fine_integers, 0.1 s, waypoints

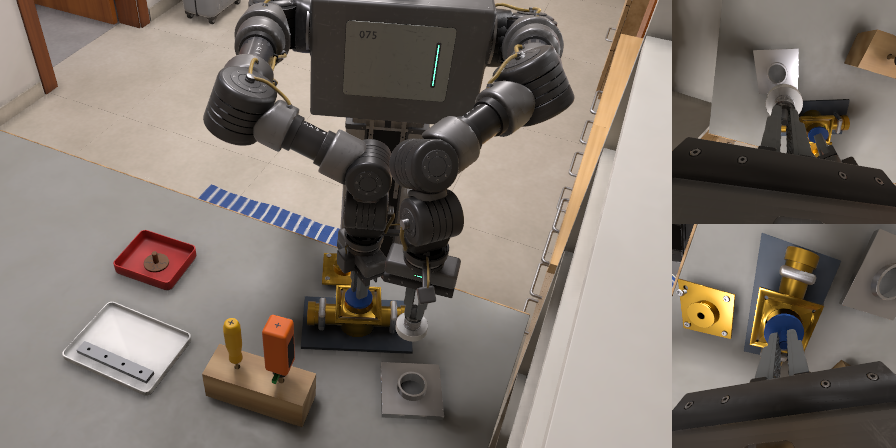R 496 -37 113, 0 0 -100, 85 53 0, 10. L 628 57 223, 0 0 -100, -21 -98 0, 8. Base. Camera 1359 -41 1094, -73 -4 -69, -9 100 3
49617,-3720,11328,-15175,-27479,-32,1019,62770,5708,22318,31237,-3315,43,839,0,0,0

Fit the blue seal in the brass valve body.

49601,-3612,10857,-15020,-27552,-52,31,62757,5566,22282,31260,-3271,57,38,-6,0,-1
